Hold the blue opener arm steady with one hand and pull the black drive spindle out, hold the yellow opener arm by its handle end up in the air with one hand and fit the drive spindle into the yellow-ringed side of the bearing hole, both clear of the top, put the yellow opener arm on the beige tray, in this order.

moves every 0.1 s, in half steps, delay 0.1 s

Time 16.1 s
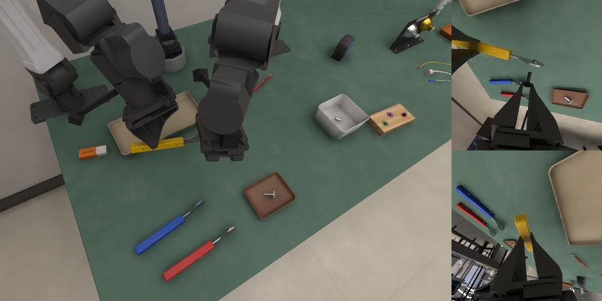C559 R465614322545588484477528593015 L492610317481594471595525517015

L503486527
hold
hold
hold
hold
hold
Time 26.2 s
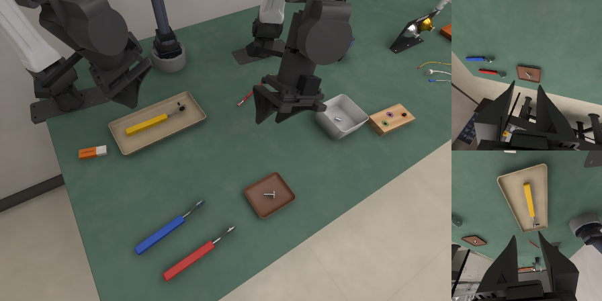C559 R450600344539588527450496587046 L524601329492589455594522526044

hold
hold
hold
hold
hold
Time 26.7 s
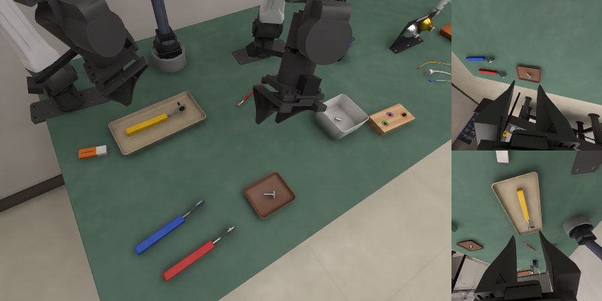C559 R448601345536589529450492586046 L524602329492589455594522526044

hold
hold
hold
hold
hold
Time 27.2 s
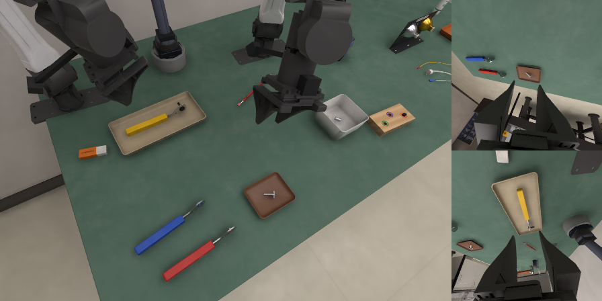C559 R448601345536589529450492586046 L524602329492589455594522526044

done
